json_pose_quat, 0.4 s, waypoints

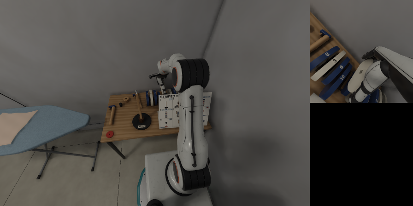R 750 -15 172, -14 -19 -97, 98 11 -16, 136, tips 20 -20 172, 31 153 175, 6 149 178, -21 177 161, -49 161 136. Base. Camera 19 147 826, 64 -8 -77, -13 -99 0
{"arm": {"position": [0.750, -0.015, 0.172], "rotation": [0.012, 0.655, 0.746, -0.118], "gripper": 0.136, "thumb": [0.020, -0.020, 0.172], "index": [0.031, 0.153, 0.175], "middle": [0.006, 0.149, 0.178], "ring": [-0.021, 0.177, 0.161], "little": [-0.049, 0.161, 0.136]}, "base": [0.000, 0.000, 0.000]}

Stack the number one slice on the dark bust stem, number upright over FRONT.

{"arm": {"position": [0.749, -0.015, 0.217], "gripper": 0.134, "thumb": [0.019, -0.012, 0.174], "index": [0.032, 0.159, 0.172], "middle": [0.006, 0.140, 0.179], "little": [-0.050, 0.164, 0.133]}}
